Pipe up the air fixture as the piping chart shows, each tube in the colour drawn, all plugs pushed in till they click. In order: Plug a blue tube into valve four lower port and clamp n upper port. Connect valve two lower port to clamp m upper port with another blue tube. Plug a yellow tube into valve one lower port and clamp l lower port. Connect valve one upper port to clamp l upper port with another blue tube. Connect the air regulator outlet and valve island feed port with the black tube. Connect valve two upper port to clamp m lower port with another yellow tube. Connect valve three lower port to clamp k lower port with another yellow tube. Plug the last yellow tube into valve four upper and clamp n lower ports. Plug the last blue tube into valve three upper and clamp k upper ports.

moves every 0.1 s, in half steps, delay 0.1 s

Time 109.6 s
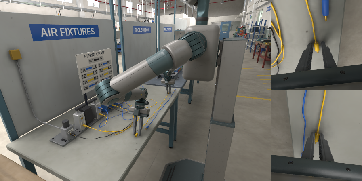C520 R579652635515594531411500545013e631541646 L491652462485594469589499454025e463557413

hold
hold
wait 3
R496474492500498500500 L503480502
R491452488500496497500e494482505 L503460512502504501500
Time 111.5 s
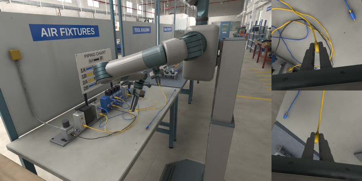C520 R551625634520584550404527491012e602538647 L483629502470595489551506414012e456542444

R418476497510458480500 L477480605506540502500
R416478496508458479500 L477482605506540502500
R415478497508460479500 L479482606506542502500
R415482497507460480500 L479480606508542503500
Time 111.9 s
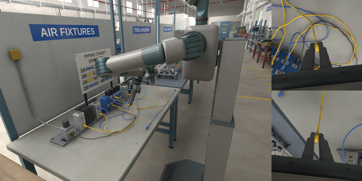C520 R537621633517579558414541470013e587537644 L479626521467595500528509404012e456537454

R415486497509460482500 L479480606508542503500
R419496495507458480500 L480480605508540503500e506472546
R424508496508458479500 L480484605508540503500
R426520495508460479500 L480488605506540502500
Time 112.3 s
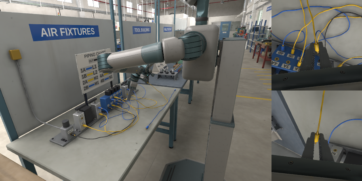C520 R520619634511574566432554450013e573536640 L475623543468594513500513401012e457533463

R428532497507460480500 L479492606506542502500
R431542499507460480500 L479494606508542503500
R437554508506462482500 L477498605508540503500
R444562519506466485500 L479502603508540503500
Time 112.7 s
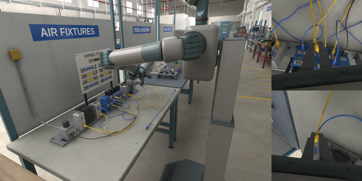C520 R507626634504570571454564439013e563537634 L471622562471593523475516405012e459530472

R462568539504476491500 L478516593506534502500
R479568556 L479528576506526502500
R486552557500494500500 L476532552504516501500
R485534544500498500500 L475524531
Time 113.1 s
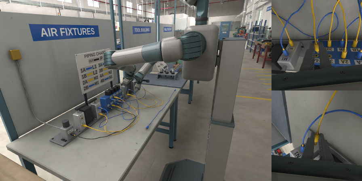C520 R500638642499568573466568435013e558541631 L467625578476592531456518412012e462532480

R488514523 L482512511
hold
hold
L502498497
